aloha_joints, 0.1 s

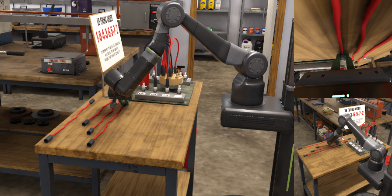R joints -23 67 74 -45 69 -39, 634 29 17, 0 -72 -69, 100 0 0, 16. Torso joints 498. Base. Camera 190 1677 576, 19 -94 -30, -98 -20 2
[-0.395, 1.167, 1.285, -0.790, 1.204, -0.680, 0.15, 0.498, 0.000, 0.000, 0.000]

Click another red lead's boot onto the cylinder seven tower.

[-0.394, 1.153, 1.291, -0.782, 1.207, -0.686, 0.00, 0.499, 0.000, 0.000, 0.000]
